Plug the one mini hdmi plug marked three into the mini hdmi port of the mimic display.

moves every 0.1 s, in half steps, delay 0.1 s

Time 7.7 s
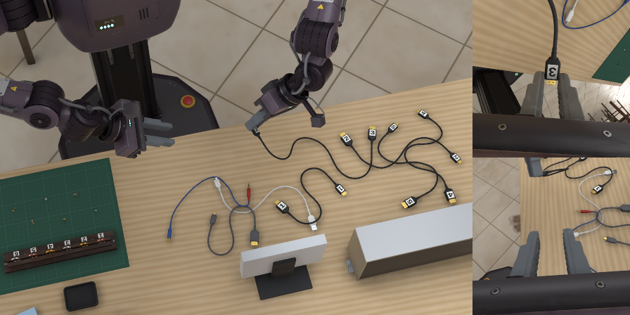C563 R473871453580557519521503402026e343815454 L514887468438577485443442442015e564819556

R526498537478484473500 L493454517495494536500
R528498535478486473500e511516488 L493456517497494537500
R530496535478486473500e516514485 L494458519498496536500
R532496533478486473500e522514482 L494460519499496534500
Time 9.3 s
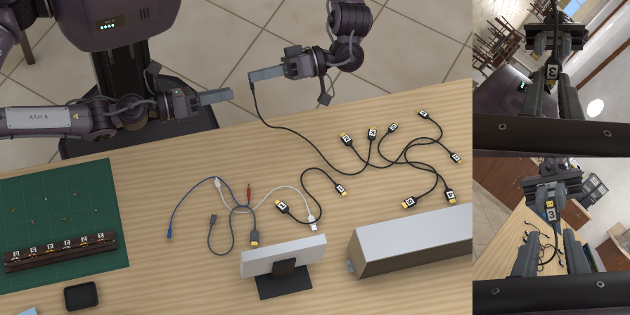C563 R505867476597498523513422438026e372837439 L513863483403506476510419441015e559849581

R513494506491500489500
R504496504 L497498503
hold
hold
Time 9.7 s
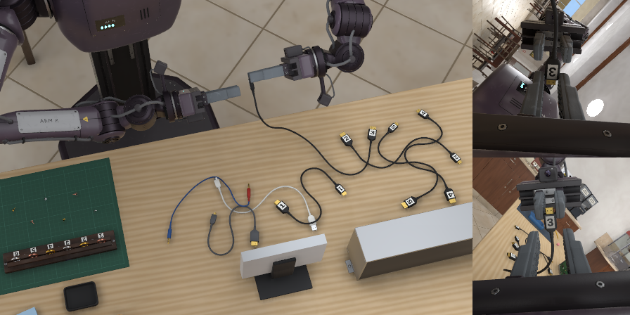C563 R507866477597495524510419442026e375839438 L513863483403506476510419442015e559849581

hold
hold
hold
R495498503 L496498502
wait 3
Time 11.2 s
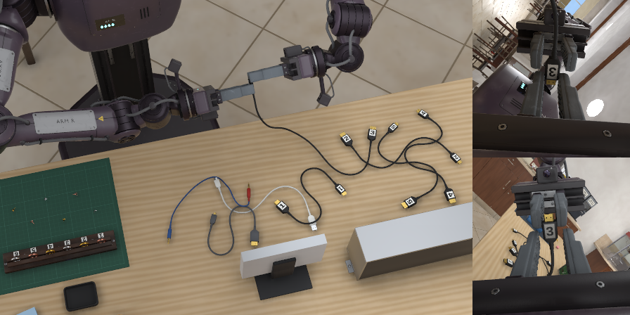C563 R515866479597494524509419442026e383840438 L513863483403506476510420441015e559848581

R497498500499502499474
hold
R497500503500500500500
hold
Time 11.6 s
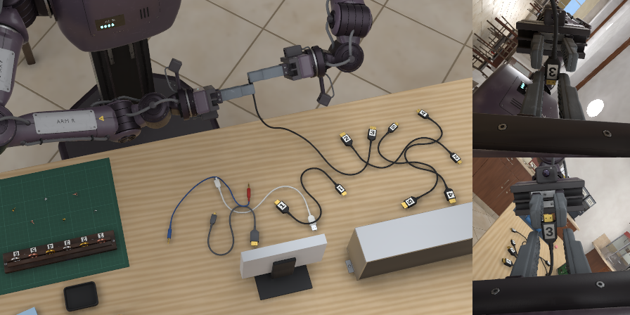C563 R515866479597493523508419442022e383841438 L513863483403506476510419442015e559848581

hold
R497498500
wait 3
L497500503500500500517
hold
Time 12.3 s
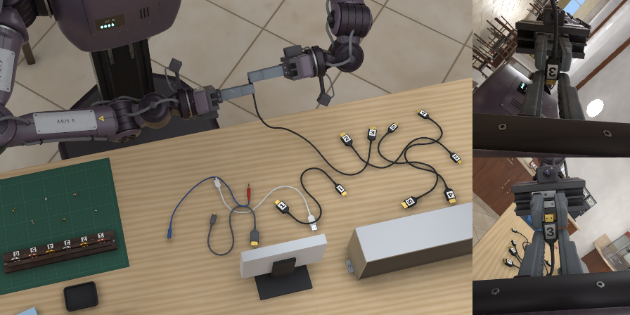C563 R515866479597494523508419442015e383841438 L513863483403505476510419442015e559849581

hold
hold
hold
hold
L500498503
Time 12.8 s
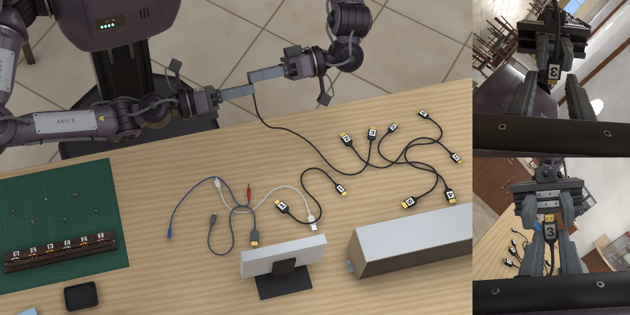C563 R515866478597493523508419442015e383841438 L513863483403505476510420441032e559849581

R497502495504500501500 L513496506
R493504486509498502500 L529496510
R491506476516498503500 L549496514
R491510468522498506500 L559496518
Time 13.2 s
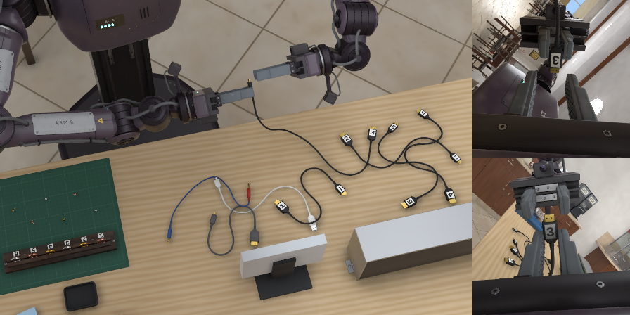C563 R514868474597494523511425435015e381841438 L521863485403505476510420442032e560846580

R490514457527498508500 L556496518
R488516450533498508500 L546494514
R487516448535498509500e485508502 L532494509
R488516450535498509500 L520496507
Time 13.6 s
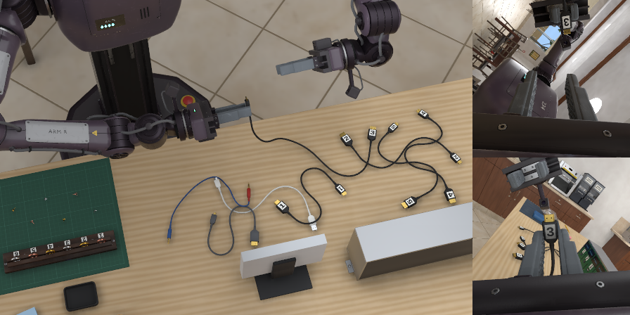C563 R513871465597494523516442420015e377844438 L530862487403505476510420441032e562840575

R490516451535498509500 L509498505
R490516454535498509500
R489514455535498509500 L496498502
R490514454535498509500
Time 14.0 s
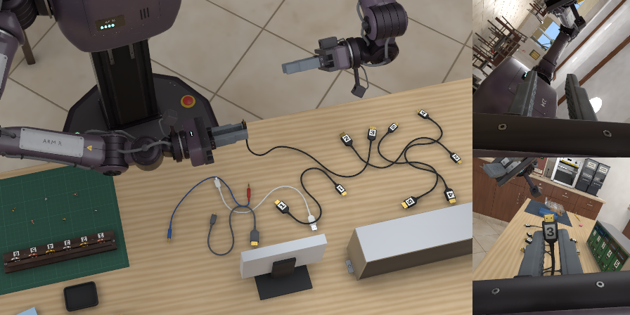C563 R511875454597495523520466408015e374847439 L532862488403505476510420441032e563838573

R490514454535498509500e499510501
R492514455535498509500
R492514458535498509500
R490514460535500509500
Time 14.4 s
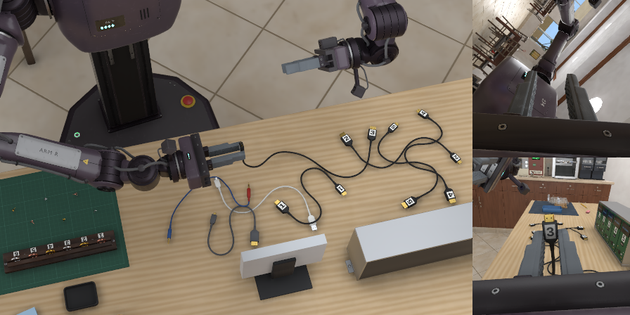C563 R510879444597496524524493403015e373850440 L532862488403505476510420441032e563838573

R492512461535500509500
R492512461535498509500
R495510461535498509500
R495512463535500509500 L499498501
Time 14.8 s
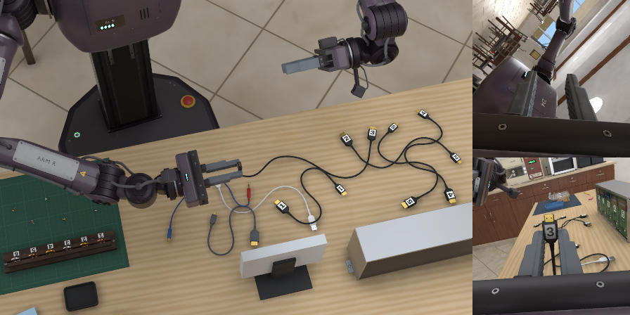C563 R509882435597497524524521405015e372853440 L532862488403505476510420441032e563838573

R494510465535500509500e510512501
R494510465536498511500e513510501
R495508466535498509500e511514502
R495510469535500509500e511516502
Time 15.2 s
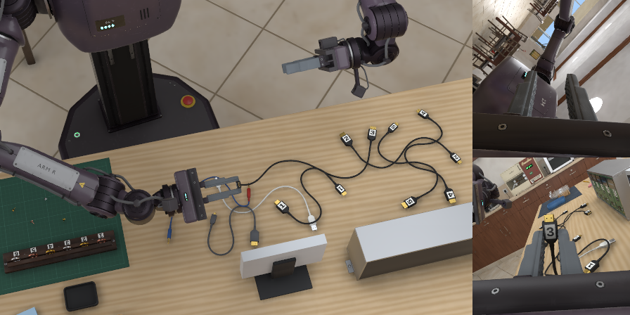C563 R508884427597497524522548415015e373856441 L532862488403505476510420442032e563838573

R497510470535500509500
R497508470535500509500
R497508470535498509500
R495508472535498509500
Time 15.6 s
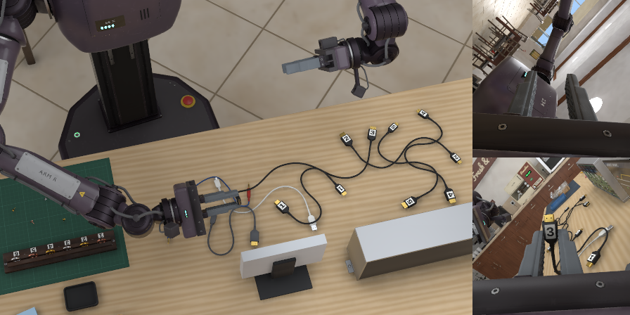C563 R508887420597498524518570431015e375859441 L532862488403505476510420441032e563838573

R497508473535500509500
R498508475535500509500
R498506475535500509500
R500506476535500509500
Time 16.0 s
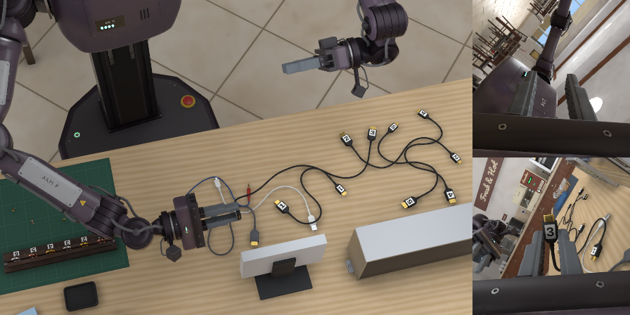C563 R508889413597499524512589455015e378862442 L532862488403505476510420441032e563838573

R499506477535500509500
R499504477535500509500
R499504480535500509500
R500506482535500509500
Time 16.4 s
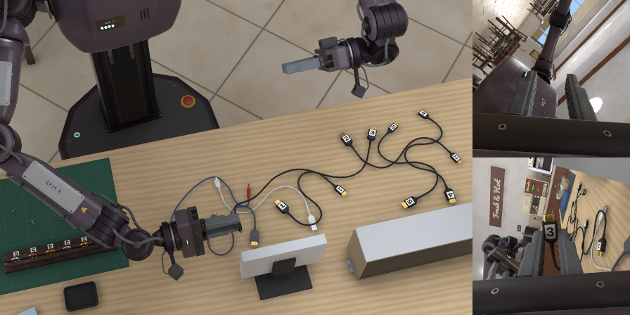C563 R508890408597499524505598481015e381865443 L532862488403505476510420441032e563838573

R500504484530500508500
R501502490525500508500
R499500492519500506500
R500498494511500502500
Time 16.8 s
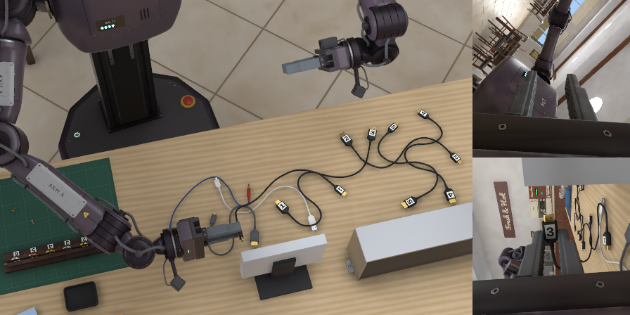C563 R509891405597500524500600498015e384866443 L532862488403505476510420441032e563838573

hold
R496498502501500501500
R496498502
hold
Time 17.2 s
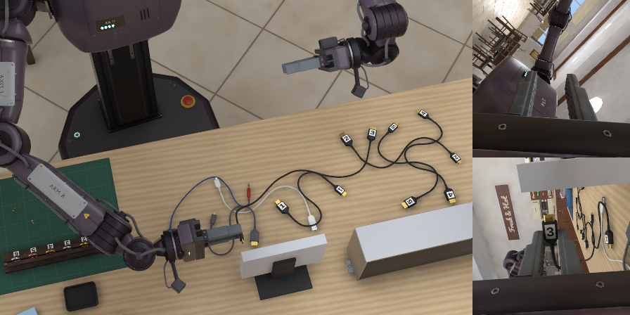C563 R509891405597501524499600500015e384866443 L532862488403505476510420441032e563838573

R499498501
R501500493
R503500484
R505500483
R503500484
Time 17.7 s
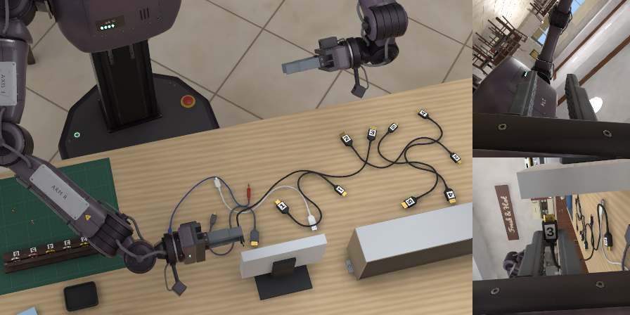C563 R510892403597501524500600500015e388865443 L532862488403505476510420441032e563838573

R499500489
R498498493
hold
hold
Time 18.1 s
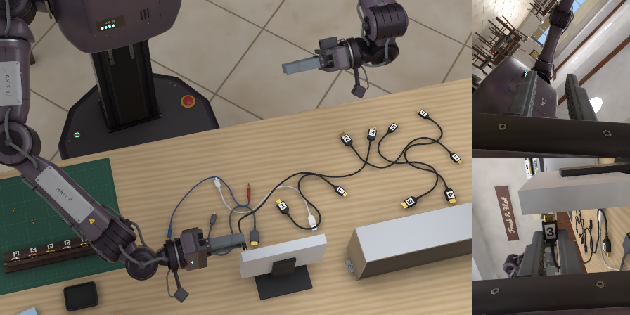C563 R510892400597501524499600500015e390865443 L532862488403505476510420441032e563838573

R499498501
hold
hold
hold
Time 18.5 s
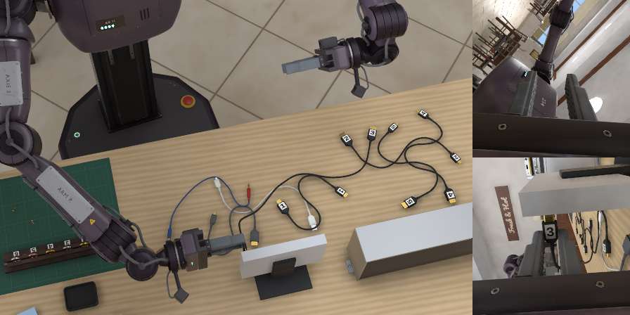C563 R511892400597501524499600500015e390865443 L532862488403505476510420441032e563838573

hold
hold
R496496502
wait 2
R497498503
hold
R499498501501500499500
R500500500503500500500
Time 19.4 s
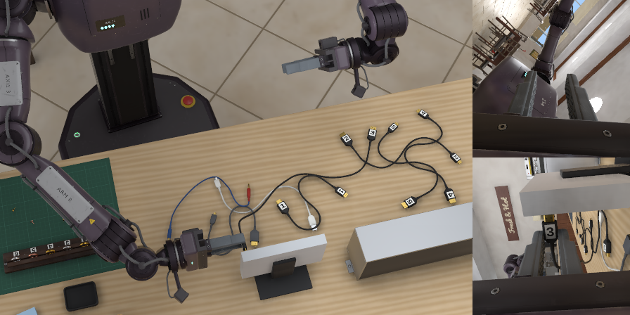C563 R511892400597500524500600500015e390865443 L532862488403505476510420441032e563838573

R501500499
R500498497
R498498496
R498498496
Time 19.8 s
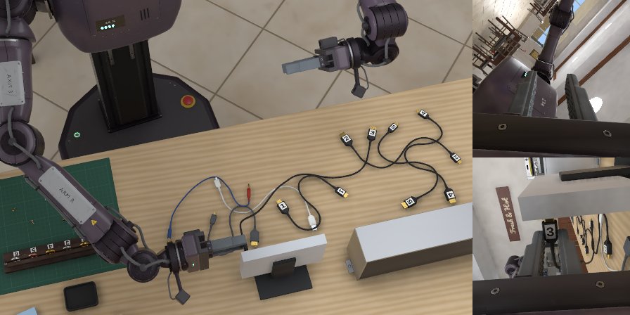C563 R511892399597500524499600501015e392865443 L532862488403505476510420441032e563838573

R498498493
R498498490
R498498487
R497498482
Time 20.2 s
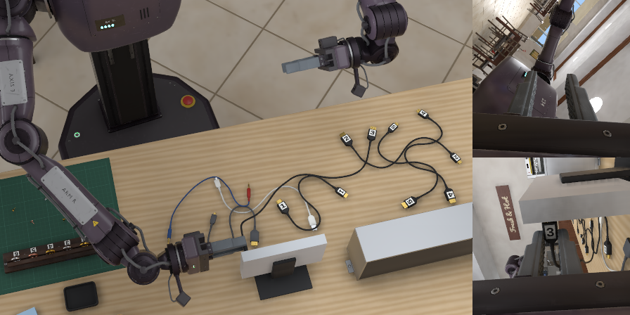C563 R511892398597500526500600501015e394864443 L532862488403505476510419442032e563838573

R497498479
R496498478
R496498478
hold
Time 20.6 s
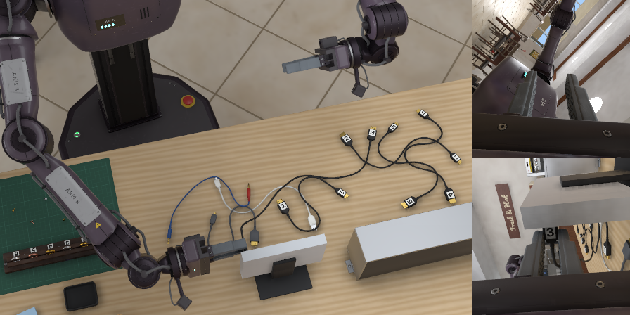C563 R511892397596500527500600501015e397864443 L532862488403505476510420442032e563838573

hold
R495498482500506500500
hold
hold
R496500486
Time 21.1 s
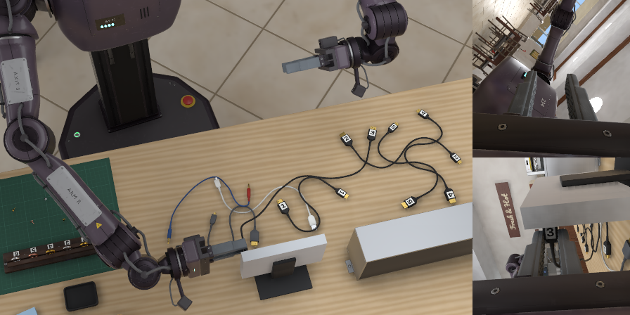C563 R511892397596500527500600501015e398864443 L532862488403505476510419442032e563838573

R495500490
R497500495
R496500499
R497500503
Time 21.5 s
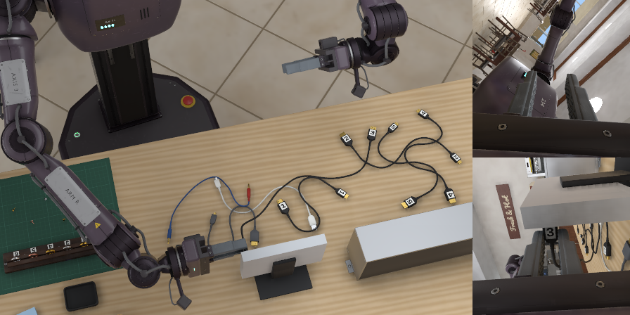C563 R511892397597500525500600501015e396864443 L532862487403505476510420441032e563838572

R498500506
hold
hold
R496500507501500501517
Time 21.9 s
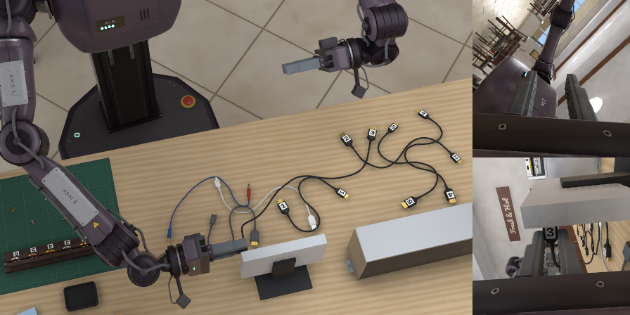C563 R512892397597500524500600501015e394865443 L532862487403505476510420441032e563838573

hold
L496498502
R496498504500500500500
R494496500
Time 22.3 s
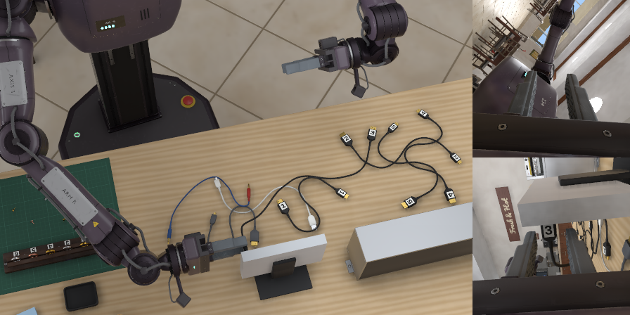C563 R511892398597501524499600501032e394865443 L532862488403505476510420441032e563838573

R480496496 L499498501
R461494492
R441488488
R433478486
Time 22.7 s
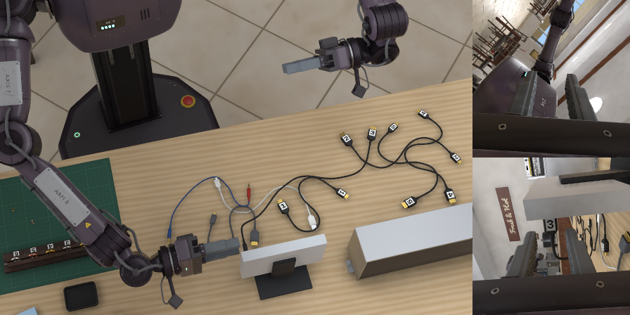C563 R504891396597501524499600501032e387864442 L532862488403505476510420441032e563838573

R437472487
R450470490
R466476494
R479482497
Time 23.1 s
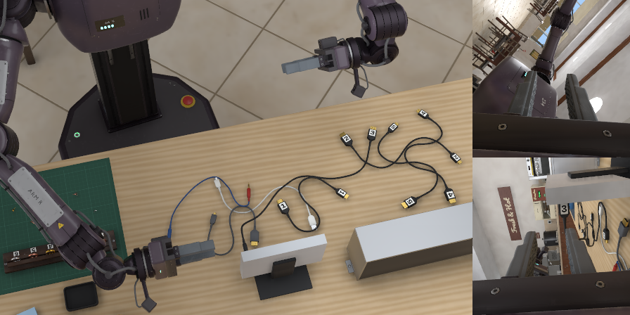C563 R493886393597501524499600501032e378862442 L532862488403505476510419442032e563838573

R489488501
hold
hold
hold
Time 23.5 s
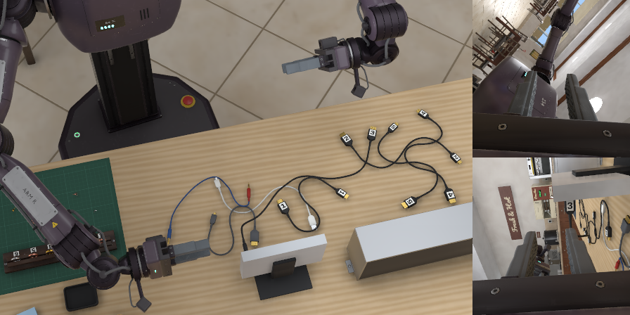C563 R492884393597501524499600501032e377861442 L532862488403505476510420441032e563838573

hold
hold
hold
hold
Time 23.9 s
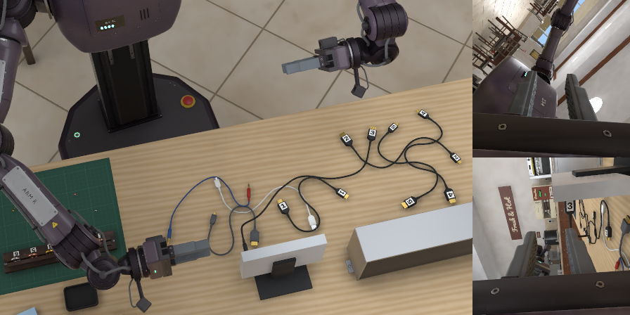C563 R492884393597501524499600501032e377861442 L532862488403505476510420441032e563838573

hold
hold
hold
hold
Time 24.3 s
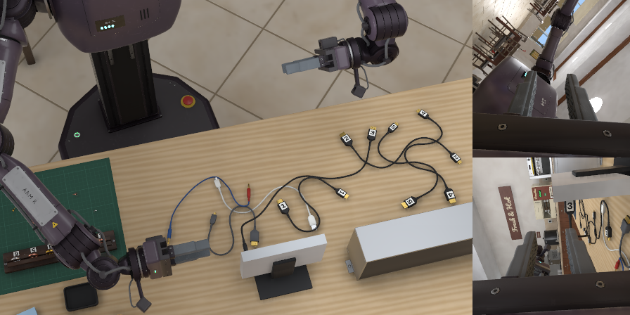C563 R492884393597501524499600501032e377861442 L532862488403505476510420441032e563838573

done
